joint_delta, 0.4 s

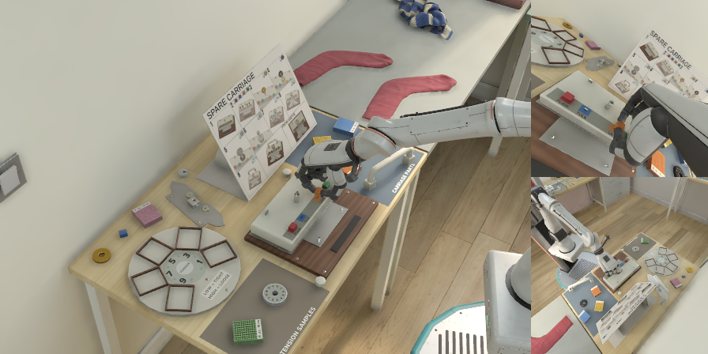R joints 10 8 111 -24 28 17, 658 -116 66, 3 -1 -100, 93 -37 3, 2, tips 24 49 155, 26 81 156, 9 64 89, -15 61 79, -31 60 72. Torso joints 331. Base. Camera 577 1190 1391, 12 -71 -70, -98 -18 1

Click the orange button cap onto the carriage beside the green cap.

R484510501399517644498t500506498i501494497m500500500r500501500l501500500
